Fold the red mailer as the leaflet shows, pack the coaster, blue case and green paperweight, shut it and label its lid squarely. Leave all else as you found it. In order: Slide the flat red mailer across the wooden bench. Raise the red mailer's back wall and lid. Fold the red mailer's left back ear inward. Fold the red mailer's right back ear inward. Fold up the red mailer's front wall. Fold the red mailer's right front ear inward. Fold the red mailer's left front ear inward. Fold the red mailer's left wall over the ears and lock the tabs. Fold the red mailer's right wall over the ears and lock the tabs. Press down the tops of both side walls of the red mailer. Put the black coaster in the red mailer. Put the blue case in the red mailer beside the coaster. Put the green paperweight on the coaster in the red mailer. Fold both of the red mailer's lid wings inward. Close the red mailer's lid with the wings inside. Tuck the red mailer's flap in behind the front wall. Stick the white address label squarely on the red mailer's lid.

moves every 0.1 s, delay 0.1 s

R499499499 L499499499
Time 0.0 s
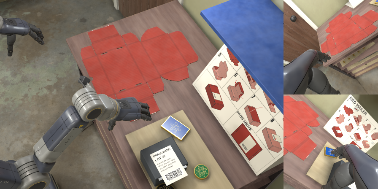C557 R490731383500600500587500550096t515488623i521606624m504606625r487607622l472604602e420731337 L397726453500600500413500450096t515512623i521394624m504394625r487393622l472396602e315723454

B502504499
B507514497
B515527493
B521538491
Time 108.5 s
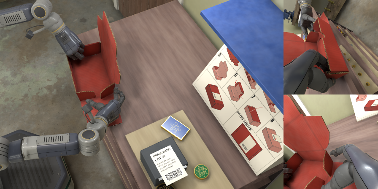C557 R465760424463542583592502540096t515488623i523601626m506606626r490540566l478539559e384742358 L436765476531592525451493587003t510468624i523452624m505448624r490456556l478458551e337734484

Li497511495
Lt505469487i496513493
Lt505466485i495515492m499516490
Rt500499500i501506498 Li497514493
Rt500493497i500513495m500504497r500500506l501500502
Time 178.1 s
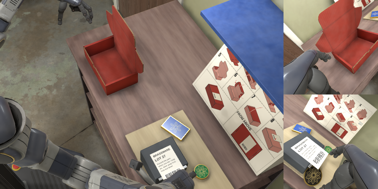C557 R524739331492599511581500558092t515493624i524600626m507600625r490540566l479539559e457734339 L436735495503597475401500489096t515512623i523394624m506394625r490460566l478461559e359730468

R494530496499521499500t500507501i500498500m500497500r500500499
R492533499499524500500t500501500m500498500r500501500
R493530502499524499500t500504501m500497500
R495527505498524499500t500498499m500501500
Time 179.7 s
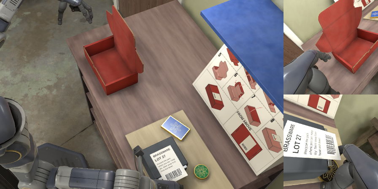C557 R520766334502599510600499498070t515506624i524589625m507593625r490541566l479539559e422742339 L435735495503597475401500489096t515512623i523394624m506394625r490460566l478461559e359730468

Rm500494501
Rt500499500
Rm500495500
Rm500495500
Rm500495500
Rm500495500
Rt500499500
Rm500495500
hold
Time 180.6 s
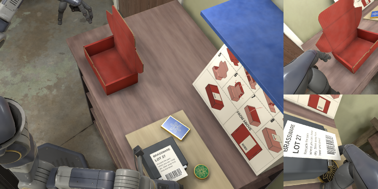C557 R520766334502599510600498498070t515503625i524588625m507588625r490541566l479539559e422742339 L435735495503597475401500489096t515512623i523394624m506394625r490460566l478461559e359730468

Rm499495501
Rm499499500
Rt501508500i500495500m499496500r500500499
Rt501516500i499491500m500492499r500500497l500500498
Rt501522499i499488500m500488499
R498500497r500500497l501500497
R499495493t501522498i499488499m500487498r500500497
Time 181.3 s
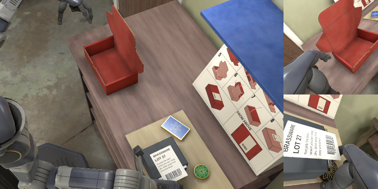C557 R520766334502599510600498498065t515507625i524586625m506587625r490541563l479539557e422742339 L435735495503597475401500489096t515512623i523394624m506394625r490460566l478461559e359730468

R499489488r500500497l501501498
R499484483i499491499m499488498r500500497l500500498
R499480481t501521497i499490499m500488498l500500498
R498477478m500487498r500501497l500500498
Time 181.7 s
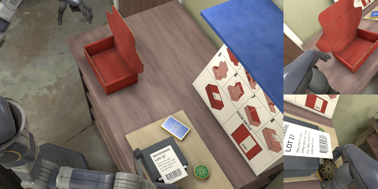C557 R520761329501599510600499498060t515509625i523582625m506585625r490540560l479540554e427742340 L436735495503597475401500489096t515512623i523394624m506394625r490460566l478461559e359730468

R498477478
R499486486t501521498r500501498l500501498
R499495495
Rr499501498
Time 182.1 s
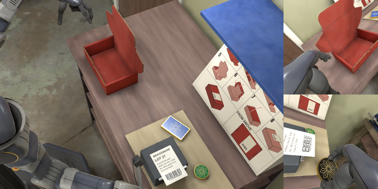C557 R520753322501599511600499498060t515509624i523582625m506585625r490541557l479541552e433742341 L436735495503597475401500489096t515512623i523394624m506394625r490460566l478461559e359730468

hold
Rr500501499l500501499
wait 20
R499495501
R497476506
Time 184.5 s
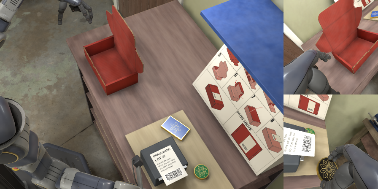C557 R520753322501599510600499498060t515509624i523582625m506585625r490543556l478542551e433742341 L436735495503597475401500489096t515512623i523394624m506394625r490460566l478461559e359730468

R494457514
R488463532500495499500
R481480550499489499500
R477491557499485499500
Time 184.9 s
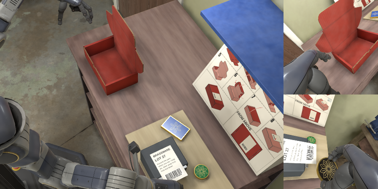C557 R516740332502599510600498503060t515509624i523582625m506585625r490543556l478542551e435741342 L436735495503597475401500489096t515512623i523394624m506394625r490460566l478461559e359730468

R477495558500482499500
R477498558500481499500
R478500558499482499500
R478501558499482498500
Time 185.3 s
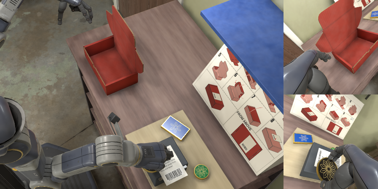C557 R506738359501600508595497530060t515509624i523582625m506585625r490543556l478542551e427742340 L435735495503597475401500489096t515512623i523394624m506394625r490460566l478461559e359730468

R477502558500481498500
R477502557500481499500
R477501557500482499500
R478501558500482499500
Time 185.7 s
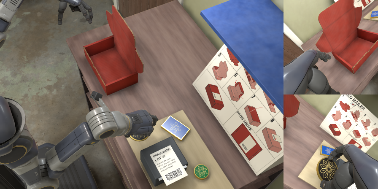C557 R496739384501600507583496555060t515509624i523582625m506585625r490543556l478542551e426742340 L435735495503597475401500489096t515512623i523394624m506394625r490460566l478461559e359730468

R477502558500482498500
R477502557500482498500t500521498
R476502556499482499500
R476502556499482499500
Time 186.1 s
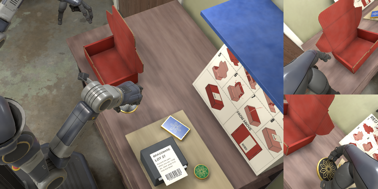C557 R486740411501600506565495576060t515509624i523582625m506585625r490543556l478542551e432741345 L435735495503597475401500489096t515512623i523394624m506394625r490460566l478461559e359730468

R476502556500482498500
R476502556500481498500e512493526
R475502556500482499500
R474502556501487499500
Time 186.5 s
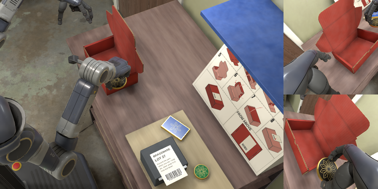C557 R475742436502600504540495591060t515509624i523582625m506585625r490543556l478542551e438738357 L435735495503597475401500489096t515512623i523394624m506394625r490460566l478461559e359730468

R475504556501491499500
R476507555
R480513553
R490528541
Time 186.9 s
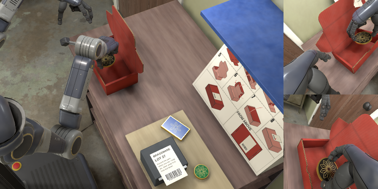C557 R464745461503600504529495595060t515509624i523582625m506585625r490543556l478542551e441732370 L435735495503597475401500489096t515512623i523394624m506394625r490460566l478461559e359730468

R500541527
R505539512
R505528503
R504519499
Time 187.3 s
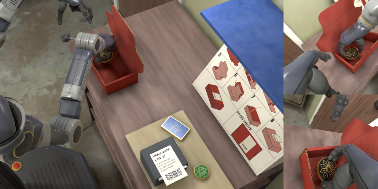C557 R463760472502600504530495595060t515509624i523582625m506585625r490543556l478542551e440732371 L436735495503597475401500489096t515512623i523394624m506394625r490460566l478461559e359730468

R502515499
R501511499
R501507499500500500500
hold
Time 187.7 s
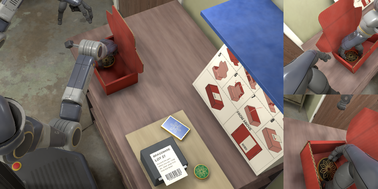C557 R464766472502600505530494595060t515509624i523582625m506585625r490543556l478542551e440733370 L435735495503597475401500489096t515512623i523394624m506394625r490460566l478461559e359730468

hold
hold
R500502498
hold
Rt502521498
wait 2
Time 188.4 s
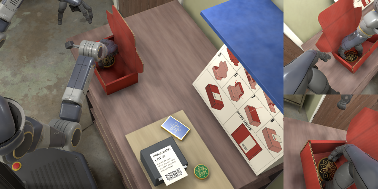C557 R464767473503600506530494595060t515509624i523582625m506585625r490543556l478542551e440733370 L435735495503597475401500489096t515512623i523394624m506394625r490460566l478461559e359730468

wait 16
R500503498t501515499i499493499m500491498
Rt500504500i500498500m500497500
Rt500499500i500501500m500501500
Rt500498500i500503500m500503500
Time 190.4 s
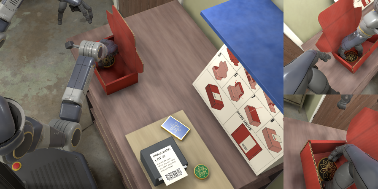C557 R464767473503600506530494595061t515507624i524582625m506585625r490543556l478542551e440733370 L435735495503597475401500489096t515512623i523394624m506394625r490460566l478461559e359730468

Rt500497500i500504500m500504500
R500502498t500496500i500506500m500505500
Rt500495500i500511500m500509500r500497503l500499501
Ri500511500m500509500r500498506l501498505
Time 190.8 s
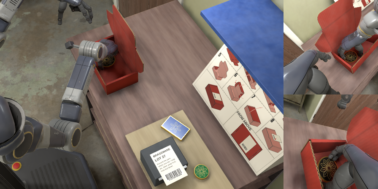C557 R464767472503600506530494595072t515503624i523588625m506591625r490542556l478541551e440733370 L435735495503597475401500489096t515512623i523394624m506394625r490460566l478461559e359730468

Ri500509500r500499505l500498504
Rm500503501r500500503l501498504
R499498498r500500502l500499505
R498485497i501500500m500500501r500500502
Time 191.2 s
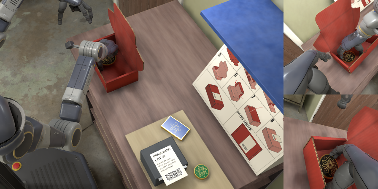C557 R464767472503600505530494595081t515501624i523597625m506597625r490540562l479539557e440733370 L435735495503597475401500489096t515512623i523394624m506394625r490460566l478461559e359730468

R497469496t500503500i500496500m500496500r500500504
R495450490i500494500
R496442479i500495500m500496500
R507455460i500499500m500499500
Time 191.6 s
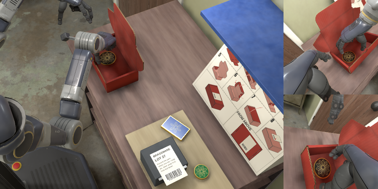C557 R462747468503600505530494595074t516503624i524591625m506593625r490540566l478539559e441732371 L435735495503597475401500489096t515512623i523394624m506394625r490460566l478461559e359730468

R518474444t500506501i500497501m500497500r500500499l501500499
R525488437499503500500t499500500i500499500r499500500l501500500
R527496438498505500500i500499500
R528500441498506500500r500500501
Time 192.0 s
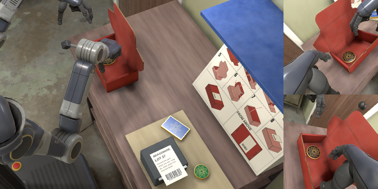C557 R472740443503600505534495594070t515505625i524590625m506591625r490540566l479539559e440737359 L436735495503597475401500489096t515512623i523394624m506394625r490460566l478461559e359730468

R530502445498506500500t500499500
R534505448498506500500
R537506453498506500500
R540507458498506499500
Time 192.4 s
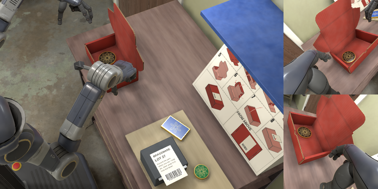C557 R487742420503600502542496591071t515504625i524590625m506591625r490540566l479539560e437740350 L435735495503597475401500489096t515512623i523394624m506394625r490460566l478461559e359730468

R541508463498506499500
R542510468498506500500
R543510473498507500500
R543510476499507499500
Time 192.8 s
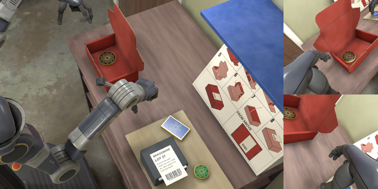C557 R506746406504600499551499586071t515504625i524590625m506591625r490540566l479539560e441739349 L435735495503597475401500489096t515512623i523394624m506394625r490460566l478461559e359730468

R542511478499506499500
R540511480499506499500
R537512481499506499500
R533515483499506499500
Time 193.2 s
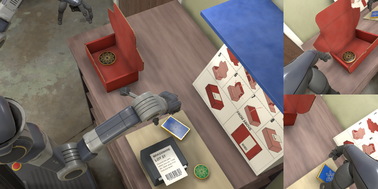C557 R524751397504600497558500581071t515504625i524590625m506591625r490540566l479539560e447737350 L435735495503597475401500489096t515512623i523394624m506394625r490460566l478461559e359730468

R526516486499506499500
R514510492
hold
hold
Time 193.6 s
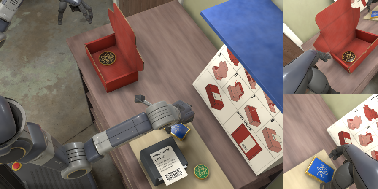C557 R531756394505600496563500578071t515504625i524590625m506591625r490540566l479539560e449736350 L436735495503597475401500489096t515512623i523394624m506394625r490460566l478461559e359730468

hold
R499500499
hold
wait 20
R500512499
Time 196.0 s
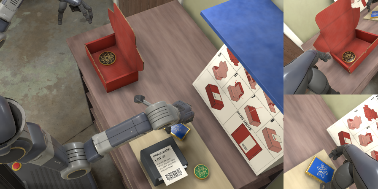C557 R531756394505600496563500578071t515504625i524590625m506591625r490540566l479539560e449737350 L435735495503597475401500489096t515512623i523394624m506394625r490460566l478461559e359730468

R499524500501500500500
R499524499502500500500
R499516499502500500500
R500508499
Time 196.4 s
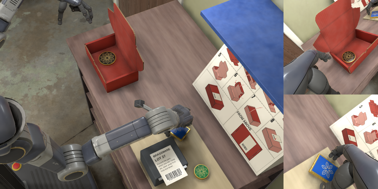C557 R531765394505600498562499578071t515504625i524590625m506591625r490540566l479539560e446738348 L435735495503597475401500489096t515512623i523394624m506394625r490460566l478461559e359730468

hold
hold
Rt500503500i500496500m500496500
Rt500504500i500495500m500495500
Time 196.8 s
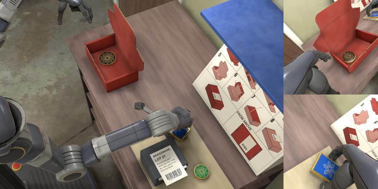C557 R531766394505600498563499578071t515503625i524589625m506590625r490540566l479539560e446738348 L435735495503597475401500489096t515512623i523394624m506394625r490460566l478461559e359730468

Ri500495500m500495500
Rt500505500i500495500m500495500
Ri500495500m500495500
Rt500505500i500495500m500495500
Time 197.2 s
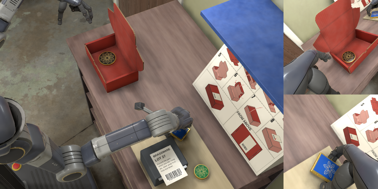C557 R531766394504600498563499578063t515505624i524583625m506583626r490540566l479539560e446738348 L435735495503597475401500489096t515512623i523394624m506394625r490460566l478461559e359730468

Rt500505500i500495500m500495500
Rt500505500i500495500m500495500
Rt500506500i500495500m500495500
Rt500501500i500495500m500500499
Rt501505500i500498500m500498499
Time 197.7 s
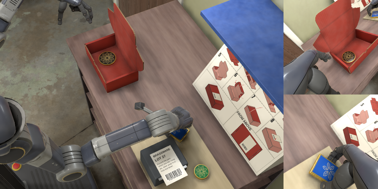C557 R531766394505600498563498578057t515506624i524578626m506578625r490540566l479539560e446738348 L435735495503597475401500489096t515512623i523394624m506394625r490460566l478461559e359730468

Rt501514499i499495499m500494498r500500498l500501498
Rt501522499i499491499m500490498r500500497l500500497
Rt501524498i499489499m500489498r500500497l501500497
R499499499t502525497i499489498m500488497r500500497l501501497
R499492499i499488498r500500497l501501497
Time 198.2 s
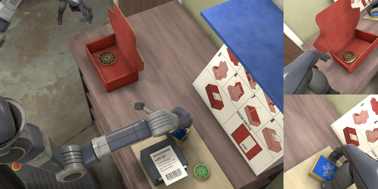C557 R531766394504600498563499578054t515508624i524577626m506577625r490540563l479539556e446738348 L435735495503597475401500489096t515512623i523394624m506394625r490460566l478461559e359730468

R500483499r500500497
R500474500t501524497r500500497l500500498
R499471499
R499480499r500501497l500500498
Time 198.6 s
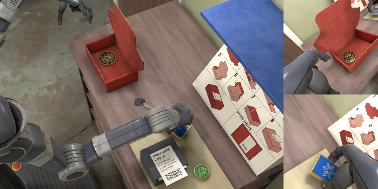C557 R531756394505600498562498578054t515508624i524577625m507577625r490540559l479540553e449737350 L435735495503597475401500489096t515512623i523394624m506394625r490460566l478461559e359730468

hold
hold
Rr499501499l500501499
hold
hold
Rr500502499l500501500
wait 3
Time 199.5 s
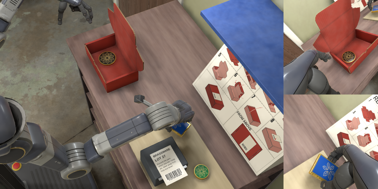C557 R531755394505600498563498578054t515509624i524577625m507577625r490543556l478542551e449736350 L435735495503597475401500489096t515512623i523394624m506394625r490460566l478461559e359730468

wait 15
R498496500
R488480506500499500500
R476465513500497500500
R461470520500493500500
R449483526500489501500
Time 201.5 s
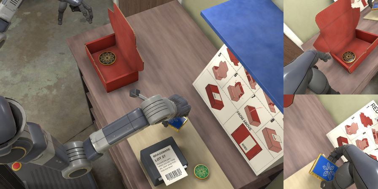C557 R524745398505600499560498580054t515509624i524577625m507577625r490543556l478542551e448737351 L436735495503597475401500489096t515512623i523394624m506394625r490460566l478461559e359730468

R444491529500487501500
R445494530500487500500
R447496533500488500500
R449496536500487501500
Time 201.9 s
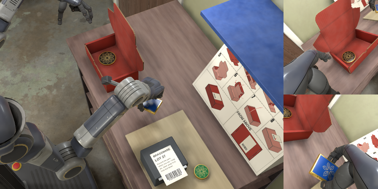C557 R500741412505600499544499590054t515509624i524577625m507577625r490543556l478542551e441739351 L435735495503597475401500489096t515512623i523394624m506394625r490460566l478461559e359730468

R453495540501487501500
R458495545501488501500e500496517
R465496550500488501500
R471498554500488500500
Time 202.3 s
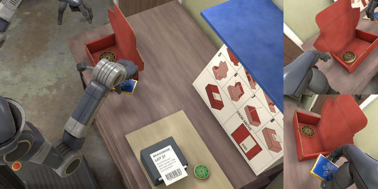C557 R480740431504600500526499597054t515509624i524577625m507577625r490543556l478542551e442737358 L435735495503597475401500489096t515512623i523394624m506394625r490460566l478461559e359730468

R477507554501490500500
R484519550501494500500
R496537534501497500500
R506550517
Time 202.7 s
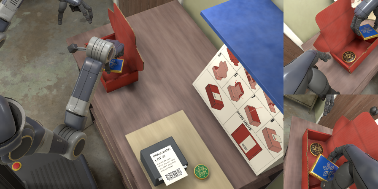C557 R471746454504600500513499599054t515509624i524577625m507577625r490543556l478542551e444734366 L435735495503597475401500489096t515512623i523394624m506394625r490460566l478461559e359730468

R507544505
R505530499
R504520498t502523497m499492499
R502515499
